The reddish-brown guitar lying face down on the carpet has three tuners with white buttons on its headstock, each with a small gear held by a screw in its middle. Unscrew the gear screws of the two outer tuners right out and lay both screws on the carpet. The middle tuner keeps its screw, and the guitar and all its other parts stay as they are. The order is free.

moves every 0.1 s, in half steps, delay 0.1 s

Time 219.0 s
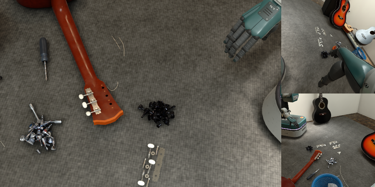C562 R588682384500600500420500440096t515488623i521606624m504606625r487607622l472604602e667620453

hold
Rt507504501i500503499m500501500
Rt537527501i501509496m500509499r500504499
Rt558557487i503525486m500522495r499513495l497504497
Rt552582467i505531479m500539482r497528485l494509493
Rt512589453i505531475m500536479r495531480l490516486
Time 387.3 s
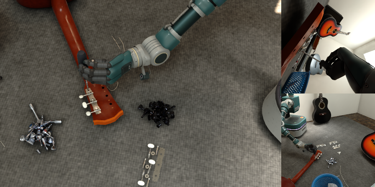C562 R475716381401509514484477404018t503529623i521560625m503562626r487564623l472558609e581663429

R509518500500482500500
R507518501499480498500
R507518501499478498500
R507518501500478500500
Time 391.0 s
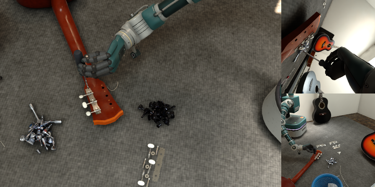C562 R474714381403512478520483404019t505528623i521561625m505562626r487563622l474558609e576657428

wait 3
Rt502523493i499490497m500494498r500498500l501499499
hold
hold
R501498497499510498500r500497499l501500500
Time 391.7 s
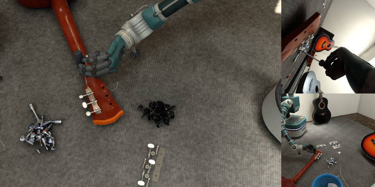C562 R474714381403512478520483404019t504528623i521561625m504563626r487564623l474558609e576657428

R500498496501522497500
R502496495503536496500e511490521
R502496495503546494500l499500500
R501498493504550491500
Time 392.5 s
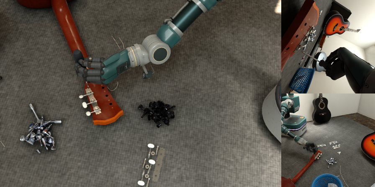C562 R474714380411522539458488410019t504528623i521560625m504563626r487564623l474559609e581662431

R499500494504560491500
R497498495506564490500
R496500493506566490500
R496498493506566490500
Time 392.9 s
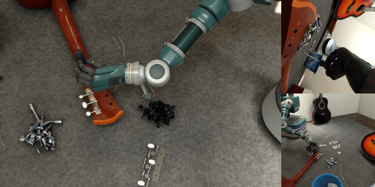C562 R474714381434525570426494433019t504528623i521560625m504563626r487564623l474559609e578671417

R495498496506566490500
R494494497506566490500
R495494496504562491500
R495492496505556493500
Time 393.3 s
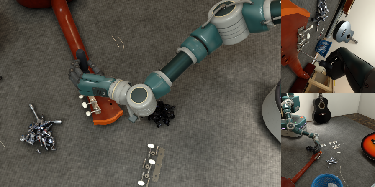C562 R474715381474527593404502472019t504528623i521560625m504563626r487564623l474559609e572676392

R497494499504544495500
R499494498504532498500e484476397
R500494500504516498500
R502494499502506499500
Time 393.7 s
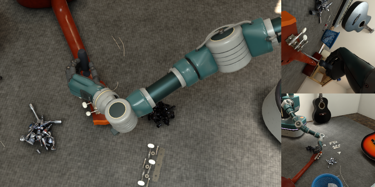C562 R474715380497525597400506496019t504528623i521560625m504563626r487564623l474559609e569672372

R501494502
hold
hold
hold
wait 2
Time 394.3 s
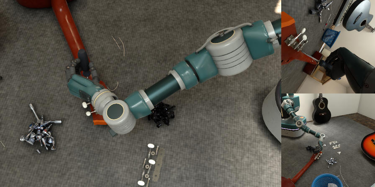C562 R474715381498525597400506496019t504528623i521560625m504563626r487564623l474559609e568672371

R497498504
R492498506
R491498505
R493500504
R496500502
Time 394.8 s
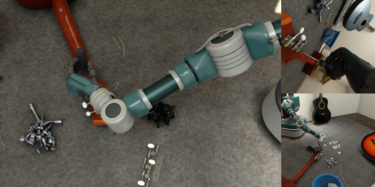C562 R473715381498525597400506496019t504528623i521560625m504563626r487564623l474559609e568670368

hold
hold
hold
hold
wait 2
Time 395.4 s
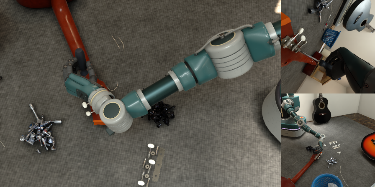C562 R472715381498525597400506496019t504528623i521560625m504563626r487564623l474559609e567669368

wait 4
R503496501
hold
hold
hold
R503498501
R504498500
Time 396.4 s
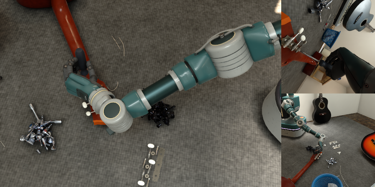C562 R472715382498525597400506496019t504528623i521560625m504563626r487564623l474559609e568670368

R504500500
hold
R500500500
hold
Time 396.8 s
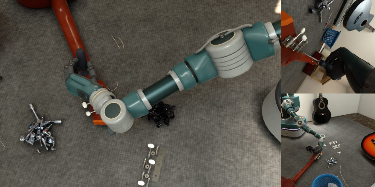C562 R473716382498525597400506496019t504528623i521560625m504563626r487564623l474559609e568670368

R502500499i500490496r501498500l499499500
hold
R503502501
R502502499t504523493r500496499l500498499
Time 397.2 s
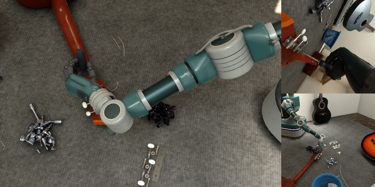C562 R473716381498525597400506496018t504528623i522560625m504563626r488564623l473559609e568670368

R502500499
hold
hold
R503494501
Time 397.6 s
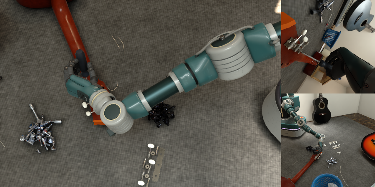C562 R473717381498525597400506496018t503528623i522560625m504563626r487564623l473559609e568669367

R501490502
R501490502
hold
R503496501
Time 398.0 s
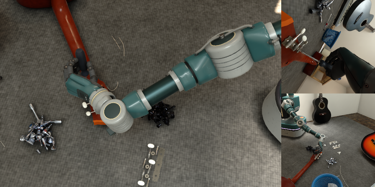C562 R473716382498525597400506496018t504528623i522560625m504563626r487564623l473559609e568670368

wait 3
Rt505523493l501499500
hold
hold
R497498504
R496498505
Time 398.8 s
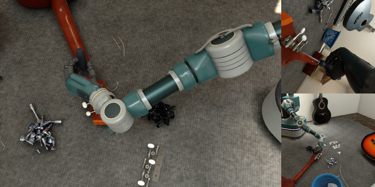C562 R473716382498525597400506496019t504528623i522560625m504563626r487564623l474559609e568670368

R497498504
hold
hold
hold
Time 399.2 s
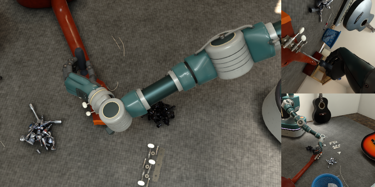C562 R472716382498525597400506496019t504528623i522560625m504563626r487564623l474559609e567669367

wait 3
R500498500
R500500500
R502500499
R503500501
